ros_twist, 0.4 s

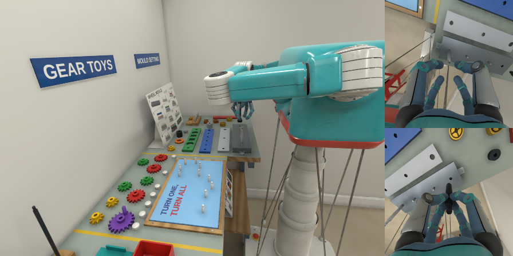R 293 -330 163, -1 0 -100, -95 -32 1, 9, tips 0 -11 122, 12 0 123, 0 11 123, -11 0 123. L 277 -85 181, 0 0 -100, 91 -41 0, 33, tips 0 23 123, 23 0 123, 0 -23 123, -23 0 123. Base. Camera 275 783 477, 26 -89 -37, -97 -25 -7

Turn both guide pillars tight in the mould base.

right_twist: {linear: {x: -0.001, y: -0.005, z: -0.009}, angular: {x: 0.00, y: 0.00, z: 0.00}}
right_gripper: {position: 0.000}
right_thumb: {thumb_x: 0.000, thumb_y: 0.000, thumb_z: 0.000}
right_index: {index_x: 0.000, index_y: 0.000, index_z: 0.000}
right_middle: {middle_x: 0.000, middle_y: 0.000, middle_z: 0.000}
right_ring: {ring_x: 0.000, ring_y: 0.000, ring_z: 0.000}
left_twist: {linear: {x: -0.001, y: -0.005, z: -0.011}, angular: {x: 0.00, y: 0.00, z: 0.00}}
left_gripper: {position: 0.033}
left_thumb: {thumb_x: 0.000, thumb_y: 0.000, thumb_z: 0.000}
left_index: {index_x: 0.000, index_y: 0.000, index_z: 0.000}
left_middle: {middle_x: 0.000, middle_y: 0.000, middle_z: 0.000}
left_ring: {ring_x: 0.000, ring_y: 0.000, ring_z: 0.000}
cmd_vel: {linear: {x: -0.002, y: 0.000}, angular: {z: -0.003}}
